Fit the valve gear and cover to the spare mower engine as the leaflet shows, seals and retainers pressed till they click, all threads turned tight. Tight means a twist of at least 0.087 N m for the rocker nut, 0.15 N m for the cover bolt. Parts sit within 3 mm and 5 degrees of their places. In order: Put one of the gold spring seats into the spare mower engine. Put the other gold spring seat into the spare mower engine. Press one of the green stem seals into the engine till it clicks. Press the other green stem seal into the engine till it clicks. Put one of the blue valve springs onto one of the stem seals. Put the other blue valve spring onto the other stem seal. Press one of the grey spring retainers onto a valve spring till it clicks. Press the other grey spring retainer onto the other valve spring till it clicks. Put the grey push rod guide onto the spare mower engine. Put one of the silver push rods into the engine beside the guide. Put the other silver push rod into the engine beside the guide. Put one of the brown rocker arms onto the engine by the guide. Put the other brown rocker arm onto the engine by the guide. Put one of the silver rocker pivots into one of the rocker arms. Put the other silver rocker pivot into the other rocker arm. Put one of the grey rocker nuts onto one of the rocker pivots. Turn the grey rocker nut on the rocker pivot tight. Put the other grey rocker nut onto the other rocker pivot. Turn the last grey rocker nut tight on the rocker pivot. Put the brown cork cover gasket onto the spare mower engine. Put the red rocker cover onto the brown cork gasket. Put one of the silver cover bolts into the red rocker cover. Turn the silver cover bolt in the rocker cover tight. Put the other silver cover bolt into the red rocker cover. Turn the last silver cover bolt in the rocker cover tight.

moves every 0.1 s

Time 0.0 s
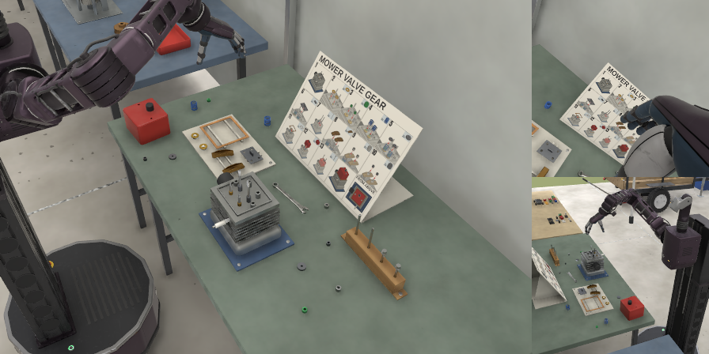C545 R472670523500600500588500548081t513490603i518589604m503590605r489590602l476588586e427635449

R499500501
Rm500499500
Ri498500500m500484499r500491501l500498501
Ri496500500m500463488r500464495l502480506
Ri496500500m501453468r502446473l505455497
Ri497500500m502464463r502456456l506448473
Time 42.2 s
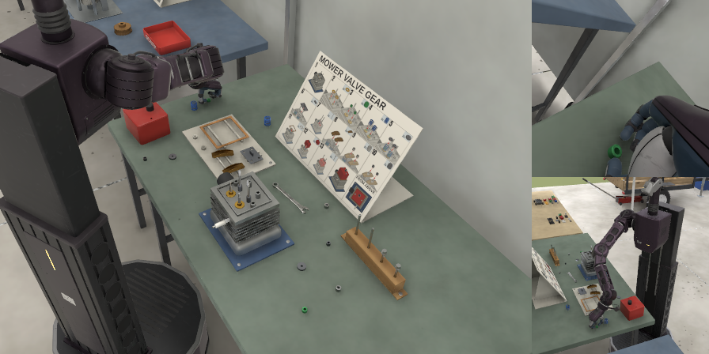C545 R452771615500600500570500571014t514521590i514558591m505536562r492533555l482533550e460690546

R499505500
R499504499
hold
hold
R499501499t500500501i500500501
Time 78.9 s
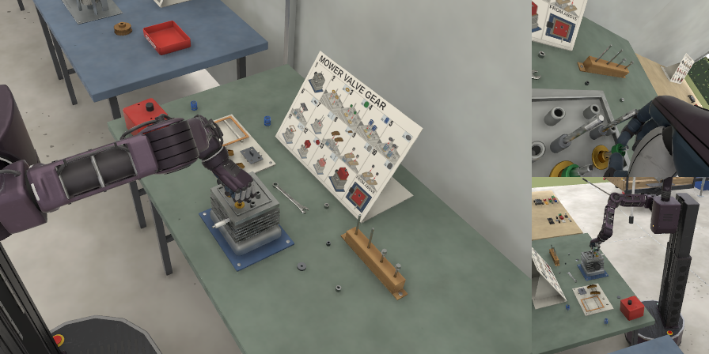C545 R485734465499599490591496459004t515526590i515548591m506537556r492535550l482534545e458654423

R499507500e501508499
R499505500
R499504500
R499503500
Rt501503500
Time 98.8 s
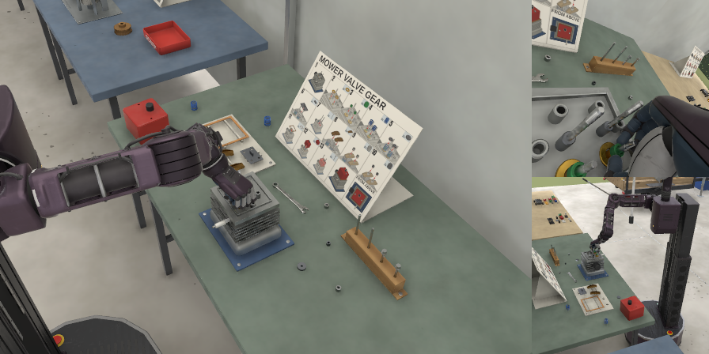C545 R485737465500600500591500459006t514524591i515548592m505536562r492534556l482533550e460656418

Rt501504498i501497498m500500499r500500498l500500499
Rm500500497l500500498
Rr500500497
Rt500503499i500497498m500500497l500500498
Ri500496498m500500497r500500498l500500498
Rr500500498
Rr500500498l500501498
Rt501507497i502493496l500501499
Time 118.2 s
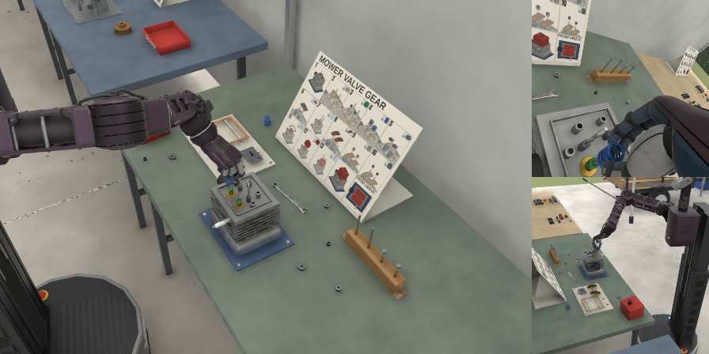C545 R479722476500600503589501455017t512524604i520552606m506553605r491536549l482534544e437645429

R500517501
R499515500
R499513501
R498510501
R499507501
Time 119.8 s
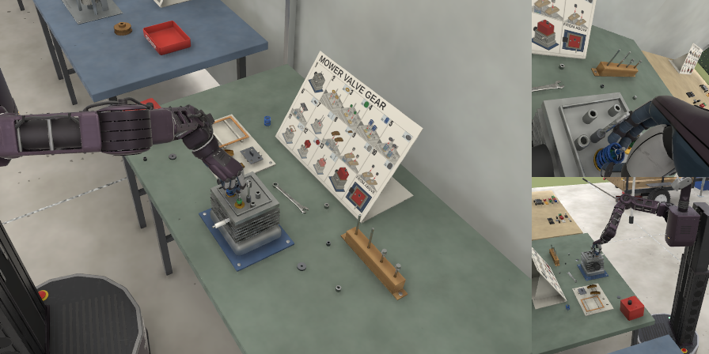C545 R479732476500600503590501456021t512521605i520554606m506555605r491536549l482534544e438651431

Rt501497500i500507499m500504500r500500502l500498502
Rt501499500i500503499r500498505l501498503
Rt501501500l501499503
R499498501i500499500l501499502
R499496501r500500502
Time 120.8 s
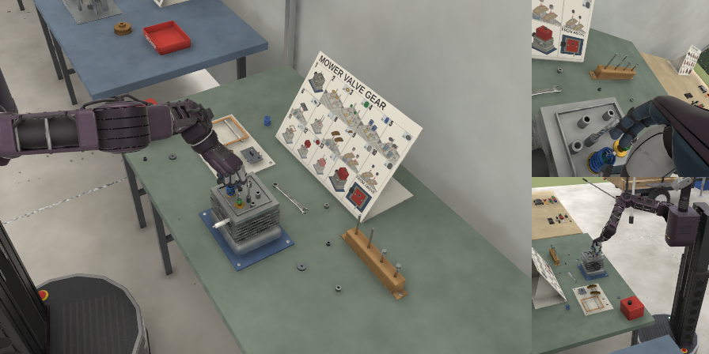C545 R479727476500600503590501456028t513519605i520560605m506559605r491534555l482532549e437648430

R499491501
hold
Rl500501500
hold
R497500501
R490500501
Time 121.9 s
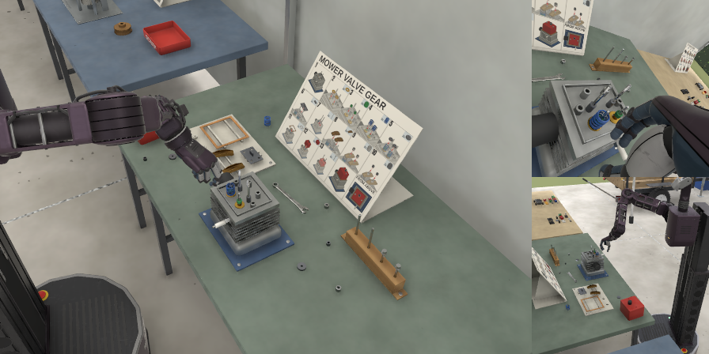C545 R463724475501600503590501456028t513519605i520560605m506559605r491534555l482533550e436642429

R478500500
R490500500
hold
hold
hold
hold
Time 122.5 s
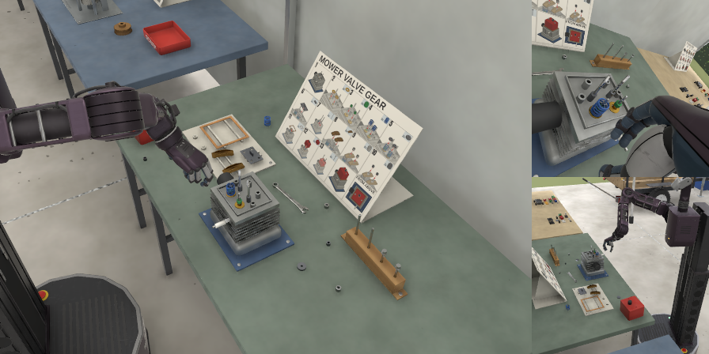C545 R459725475500600503590501456028t513519605i520560605m506559605r491534555l482533550e435641430

hold
R498500502
hold
hold
hold
B501500501
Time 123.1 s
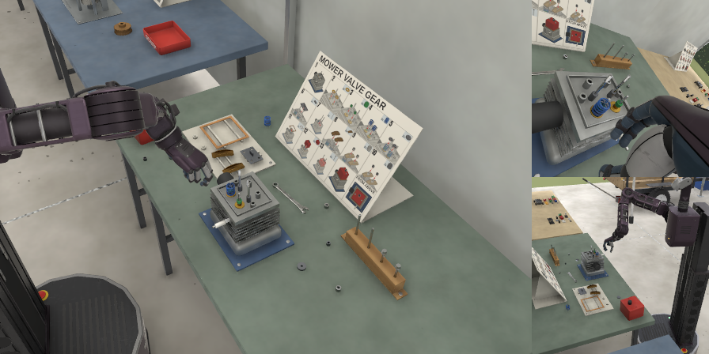C545 R459725475500600503590501456028t513519605i520560605m506559605r491534555l482533550e435641430

B505499508
B514497520
B526494535
B536493549
B543492560
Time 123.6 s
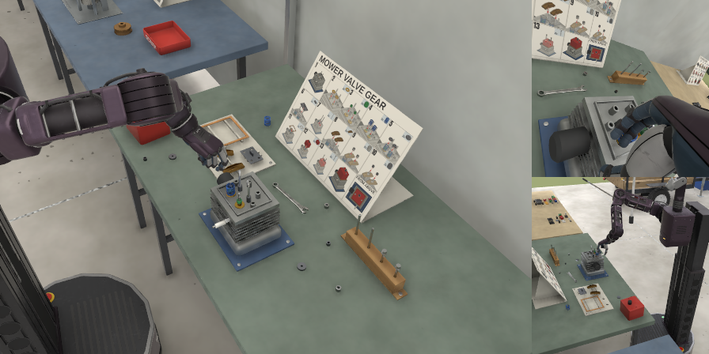C545 R469725491500600503594501467028t513519605i520560605m506559605r491534555l482533550e449641440

B549491569
B553491573
B554491574
B553491573
B549491569
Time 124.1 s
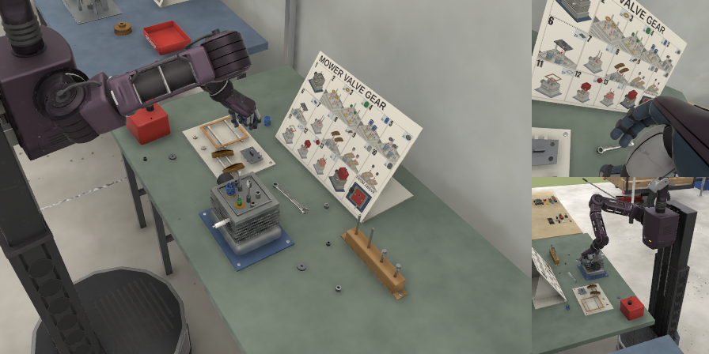C545 R487725531499600503600501493028t513519605i520560605m506559605r491534555l482533550e479641477

B543492561
B536494550
B527495537
B515497521
hold
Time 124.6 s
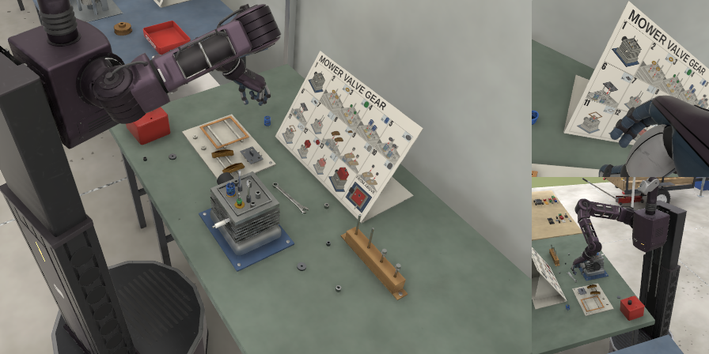C545 R491725554499600502600501506028t513519605i520560605m506559605r491534555l482533550e493640502

hold
hold
hold
hold
hold
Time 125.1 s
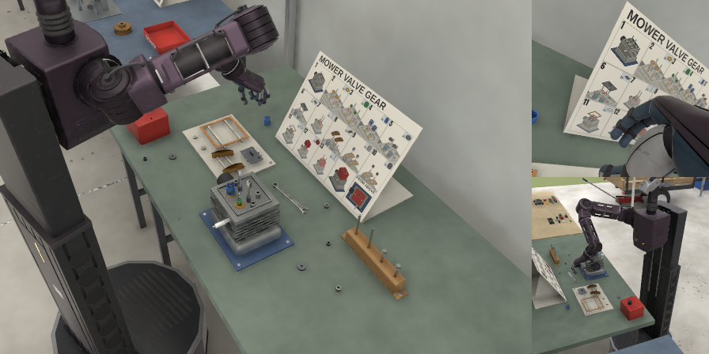C545 R491725554499600503600501506028t513519605i520560605m506559605r491534555l482533550e493641502

hold
hold
R501503506500499500500t500497500i500503500m500504500
R506509514500498500500
R510517523499496500500t500497500
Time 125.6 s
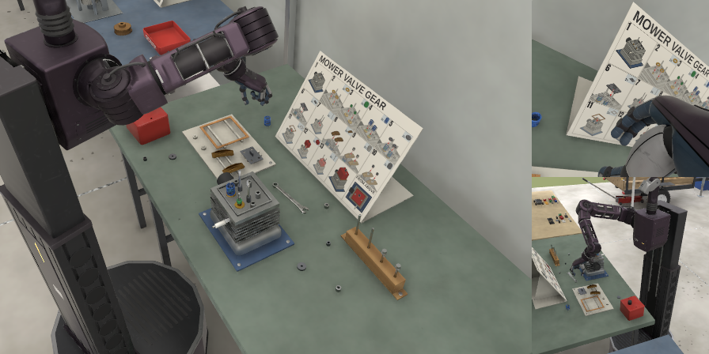C545 R493727557499600502600501508033t512517605i520562605m506562605r491534555l482533550e493642504

R513524529499494499500
R515530534500493499500
R515534536500492499500
R515537536500492499500e492541519
R514537534500492499500
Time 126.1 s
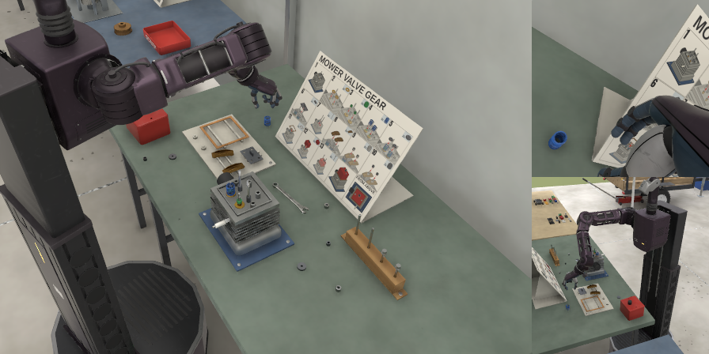C545 R499741572499600501598501519034t512516605i520562605m506563605r491534555l482533550e490657513

R512533527500494499500e492544510
R509526520500495498500e492538507
R505522511500496499500e495532501
R502517507500497499500e495524501
R501510503e498515498
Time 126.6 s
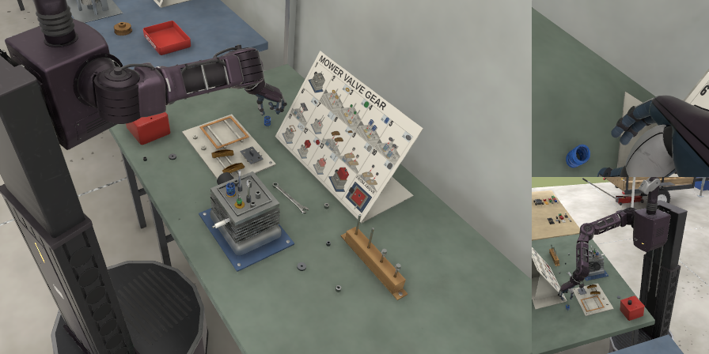C545 R504755581500600499596500527034t512516605i520562605m506563605r491534555l482533550e486674517

hold
hold
hold
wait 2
R496504506
R493509511e490516507
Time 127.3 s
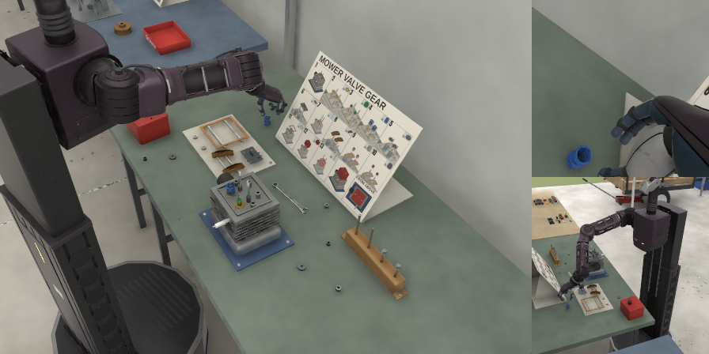C545 R504756581500600500596500527034t512516605i520562605m506563605r491534555l482533550e485676517

R492514512e488520507
R495515508
R496513504
R497511502
R498508501
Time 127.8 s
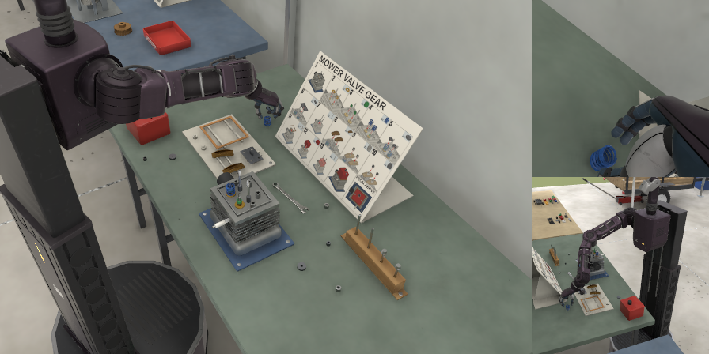C545 R502762585500600500596500527034t512516605i520562605m506563605r491534555l482533550e480683520

R499506500
R499504500
R499503500
hold
hold
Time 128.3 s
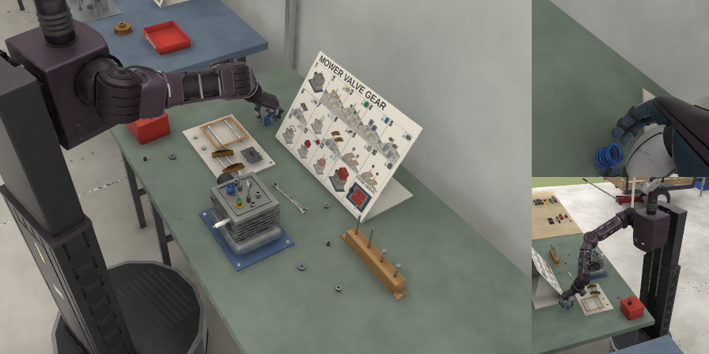C545 R502765585500600500596500527034t512516605i520562605m506563605r491534555l482533550e479685520

hold
Rt500506500i500495500m500496500
hold
Rt500506500i500495500m500496500
Rt500505500i500495500m500496500
Rt500504500i500495500m500496500
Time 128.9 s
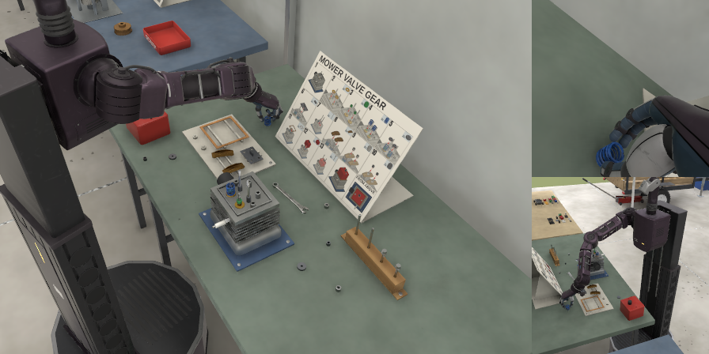C545 R502765585500600500596500527021t513524605i520556605m506557605r491534555l482533550e479685520

Rt500504500i500495500m500496500
Rt500505500i500495500m500496500
Rt500500499i499500500m500495500
Rt501504498i499498499m500499499
Rt501509497i499496498m499498498r500500498l501500499
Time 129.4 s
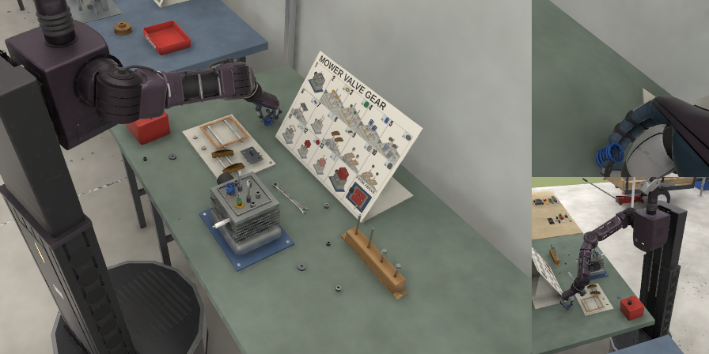C545 R502765585500600500596500527018t513524604i520553605m506554605r491534555l482533550e479685520

R499498500t501509498i500496499m499500499l501500498
R499496500t500507499m500498500r500500498
R499494500r500500498l500500498
R499492500m500497499r500500498l500500498
R499490500r500500498
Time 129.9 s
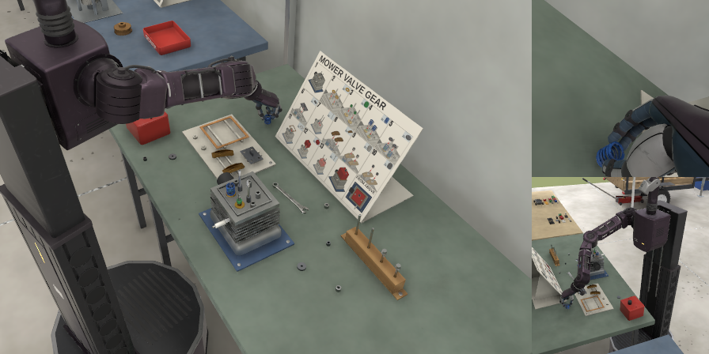C545 R502763585500600500596500527017t512525604i520553606m505555605r491534552l482533547e480684520

R499487500r500500498l501501498
R499489499t501507498i499496499r500500498
R499493500
R499497500r500501498l500501499
Ri499495499m500497499
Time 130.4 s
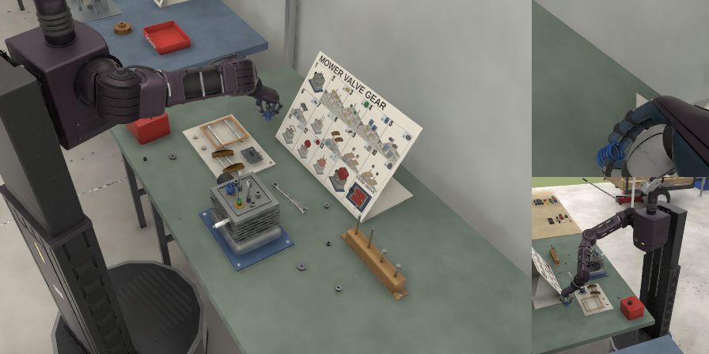C545 R502759585500600500596500527017t512526604i520553606m505555605r492535549l482535545e482682519

Rt501508498
R499498500r500501499l500500499
R499492500i499495498
R499484500t502508498r500501499
R499474500e508481497
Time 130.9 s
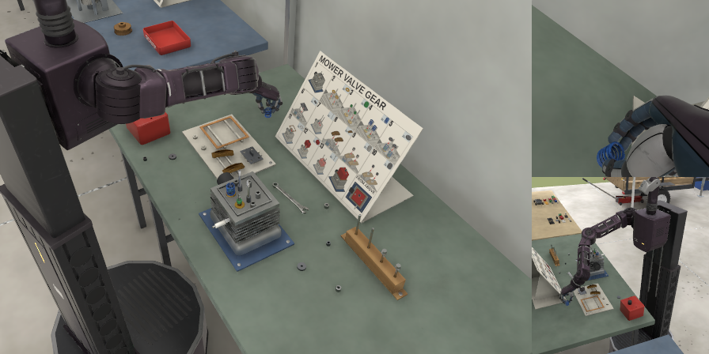C545 R502755585500600500596500527016t512525604i520553605m505555605r492536548l482535543e483680519

R499466499e510475495
R498458499t501509498r500500499e511471494
R498456499e510472493
R498460500500500500500e508475493
R499469500e505482496
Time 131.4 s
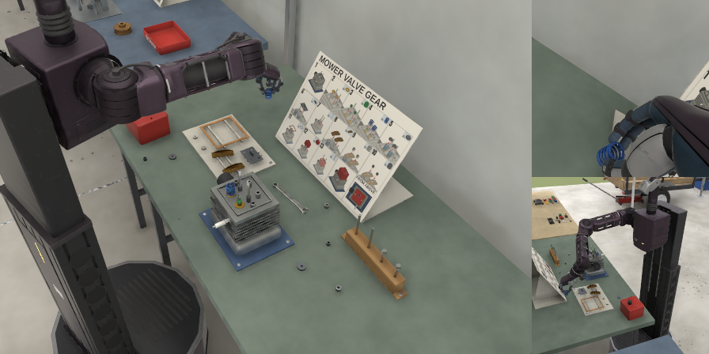C545 R502736585500600500596500527016t512526604i520553605m505555605r492536547l482535543e488667516

R498482500e502489499
hold
hold
hold
B500500499
B497500492
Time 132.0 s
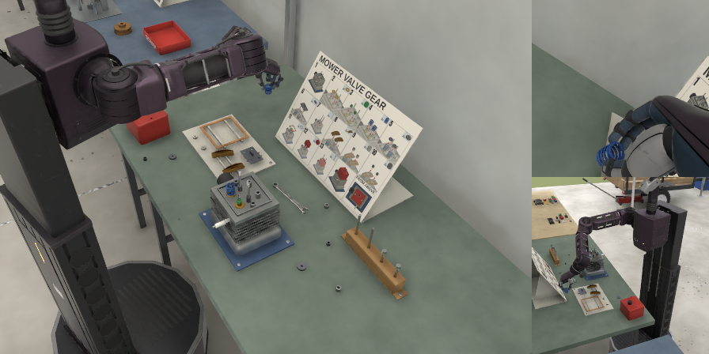C545 R502733585500600500596500527016t512526604i520553605m505555605r492536547l482535543e488664516

R499499500 B493500480
B488500465
B484501451
B480501440
B477502432
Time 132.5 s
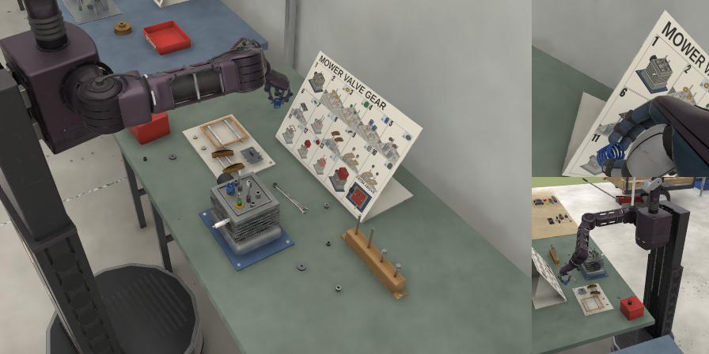C545 R510733563500600500599500513016t512526604i520553605m505555605r492536547l482535543e486664496

B475502427
B475502425
B476501427
B477501431
B479501438
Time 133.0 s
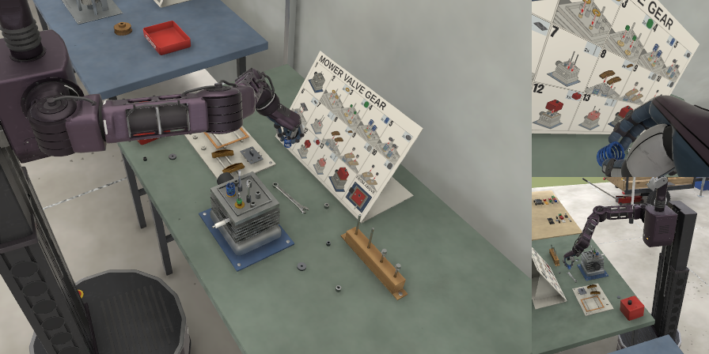C545 R515733519500600500599500487016t512526604i520553605m505555605r492536547l482535543e475664461

B483501450
B487501462
B492501477
hold
hold
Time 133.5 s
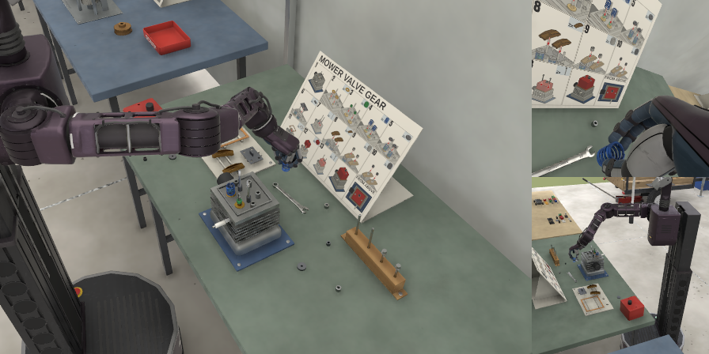C545 R513733500500600500597500475016t512526604i520553605m505555605r492536547l482535543e467664447

hold
hold
hold
R493489496500501500500e501489495
R489480490500502500500
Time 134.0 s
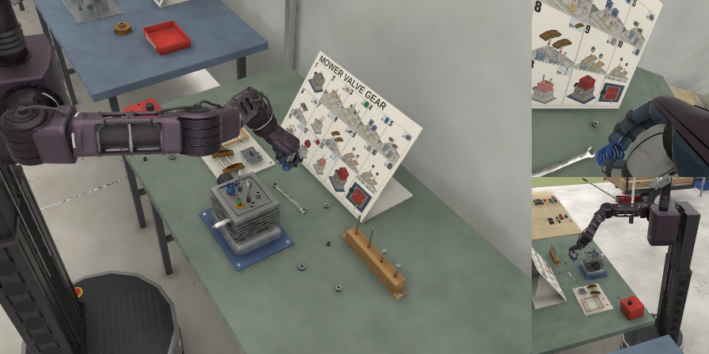C545 R513732500500600500597500475016t512526604i520553605m505555605r492536547l482535543e468663446

R483469482500503500500e499458483
R478464476500504500500e496447483
R474459472500505500500e492442481
R471460470501506500500e489450475
R469462468501505500500e485453473
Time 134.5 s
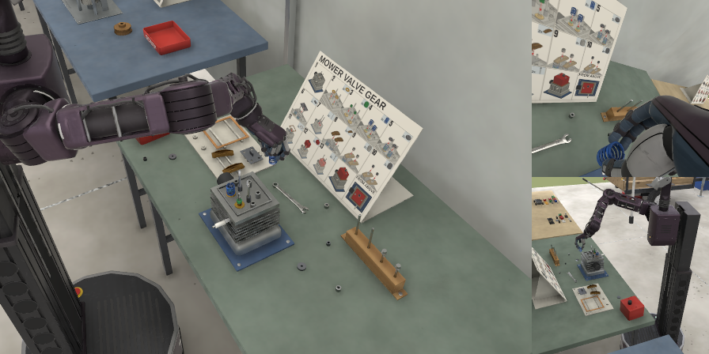C545 R505717490501600501595499469016t512526605i520553605m505555605r492536547l482535543e465640436

R468466466500505501500e482457471
R466474464500505501500e482467470
R465484463500506501500e482471472
R469506467500505500500e490487480
R476524475500505500500e500505489
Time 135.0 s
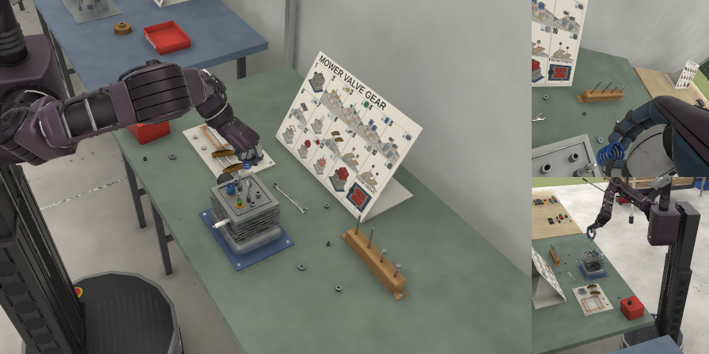C545 R488706471502600503592500461016t512526605i520553605m505555605r492536547l482535543e457625423

R485532486500504501500e507516497
R493529494500503501500e508517502
R497523499500502500500e508516505
R498518500500502500500e506512505
R499510500
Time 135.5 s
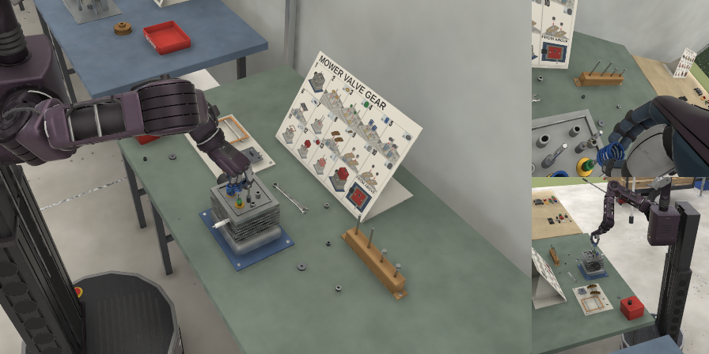C545 R484718467501600503590500456016t512526605i520553605m505555605r492536547l482535543e461633423

R499504500
hold
hold
R499500501501500501500t500508498m500496499l500501499
R500502501501499502500
R500507501
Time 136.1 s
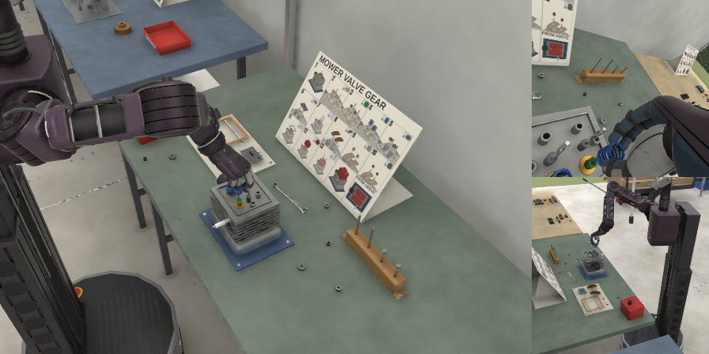C545 R484721467500600504590502456016t512526605i520553605m505555605r492536547l482535543e461633423

R500513501500500501500
R499516501
R500517501
R499514501
R499511501
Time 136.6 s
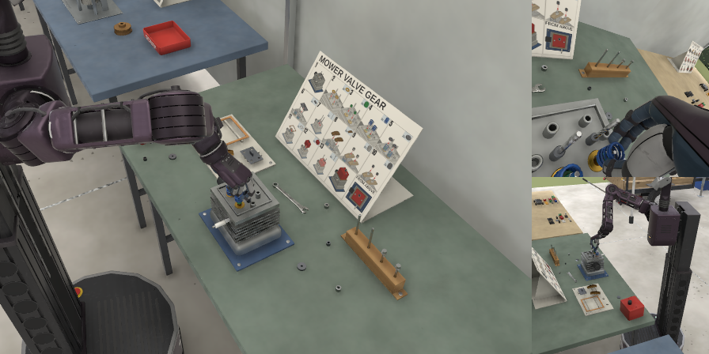C545 R485728467498600504590503456016t511526605i520553605m505555605r492536547l482536542e463639425

R499508501
R499506501
R499504501
hold
R499501500
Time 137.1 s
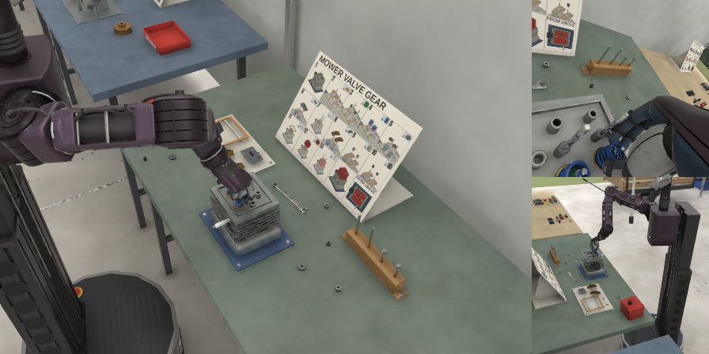C545 R485731467499600504590503456016t511526605i520553605m505555605r492536547l482536542e464641425

hold
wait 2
Rt501504499i499497499m500498499
Rt500501500i500499500m500499500
Rt500498500i500502500m500502500
Rt500496500i500505500m500505500
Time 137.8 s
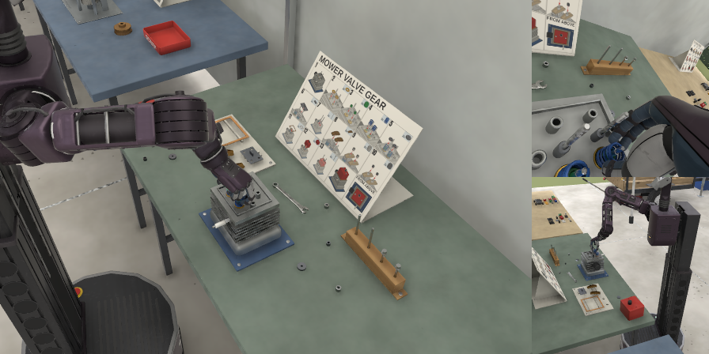C545 R485731466499600504590503456018t511524605i520554605m505555605r492536547l482536542e464642425

Rt500496500i500505500m500505500
Rt500496500m500503500r500500501l500500501
Rt501498500r500500503l500499503
Rr500499503l501498505
R499498501r500498505l501497504
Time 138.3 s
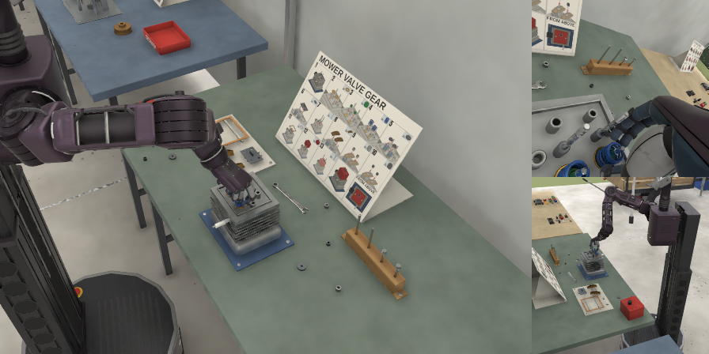C545 R485731466499600504590503456027t512520605i520559605m505560605r492536549l482534545e464641425

R499496501r500499503l501499504
R499493501r500500503l500499502e498492500
R498490501r500500502
R498487501l500500501
R499484500r500500502l500500501
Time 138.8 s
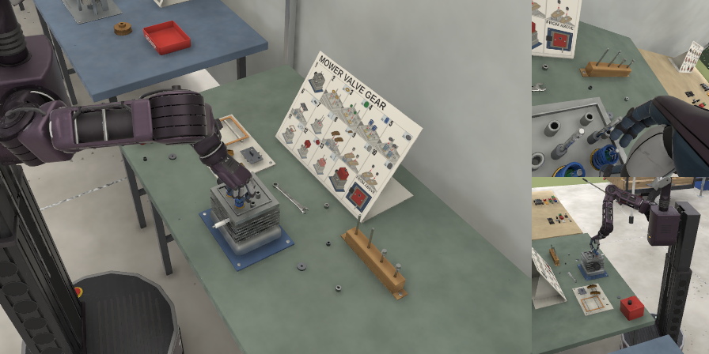C545 R484728467499600504590503456027t512520605i520559605m505560605r492534554l482533549e463638425

R499486500
R499492501r500500501
hold
hold
hold
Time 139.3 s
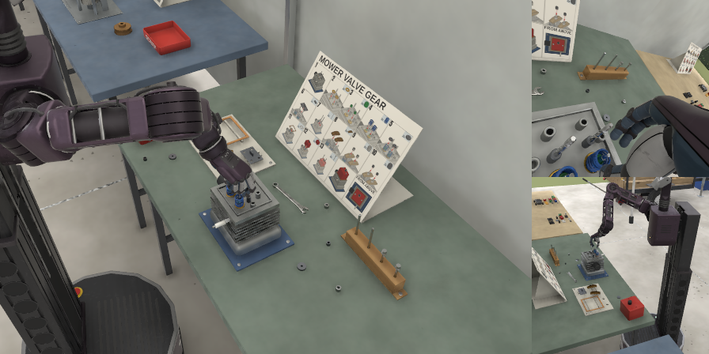C545 R484724467499600504590503456027t512520605i520559605m505560605r492534555l482533550e462636424

Ri500501500
Rt500496500i499505501m500496498
Rt500488501i497515502m499486489
Rt500477500i496523500m499478474
Rt501474499i496524498m500481466
Rt501481498i495516497m501491473
